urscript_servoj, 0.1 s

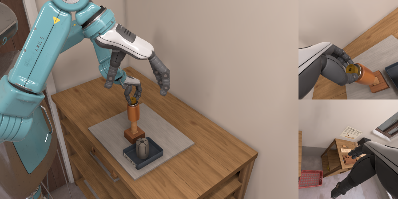R joints 125 16 -54 47 61 -111 25, 532 -196 674, 0 0 -100, 100 0 0, 96, tips 15 -12 123, 21 106 124, 4 106 125. L joints 116 59 -124 127 60 -92 124, 418 340 249, 0 0 -100, -56 -83 0, 25, tips 16 -26 124, 23 -65 125, 6 -65 125. Torso joints 426. Base. Camera 626 -704 1005, -10 81 -58, 99 12 -1
servoj([2.1786, 0.2714, -0.9339, 0.8282, 1.0679, -1.9450, 0.4337]) # right
rq_move(0) # right
set_thumb([0.015, -0.012, 0.123]) # right
set_index([0.021, 0.106, 0.124]) # right
set_middle([0.004, 0.106, 0.125]) # right
servoj([2.0312, 1.0340, -2.1718, 2.2146, 1.0448, -1.6051, 2.1653]) # left
rq_move(190) # left
set_thumb([0.016, -0.026, 0.124]) # left
set_index([0.023, -0.065, 0.125]) # left
set_middle([0.006, -0.065, 0.125]) # left
set_torso([0.426])
set_base([0.000, 0.000, 0.0000])

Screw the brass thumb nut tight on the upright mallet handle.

servoj([2.1815, 0.2698, -0.9343, 0.8239, 1.0673, -1.9449, 0.4313]) # right
servoj([2.0519, 1.2581, -2.1721, 2.3052, 0.8827, -1.3413, 1.6491]) # left
rq_move(229) # left
set_thumb([0.016, -0.041, 0.120]) # left
set_index([0.022, -0.058, 0.123]) # left
set_middle([0.006, -0.057, 0.122]) # left
set_torso([0.425])
